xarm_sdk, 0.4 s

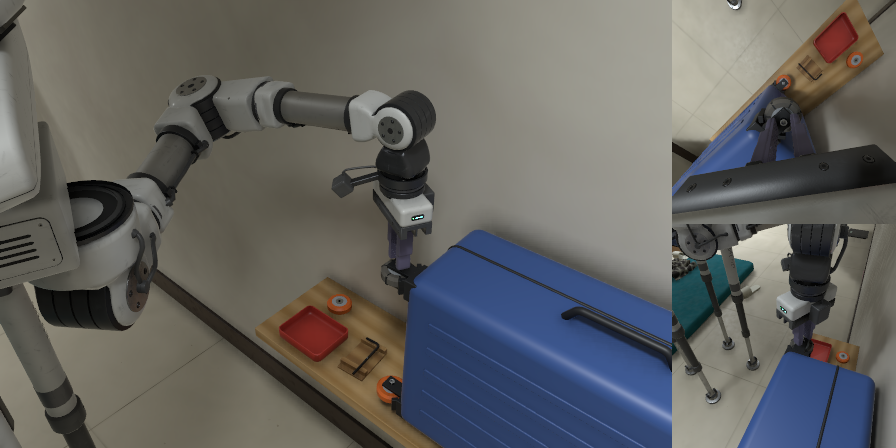R 658 -18 344, 2 0 -100, 14 99 0, 19. Base. Camera 285 -598 878, 34 75 -57, 90 -43 -2
arm.set_servo_cartesian([658.2, -17.9, 343.6, -179.9, 0.9, 171.8])
arm.set_gripper_position(149)
base.move(0.0, 0.0, 0.0)

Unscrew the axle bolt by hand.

arm.set_servo_cartesian([658.5, -18.1, 334.7, -180.1, 0.7, 171.9])
base.move(0.0, 0.1, 0.0)
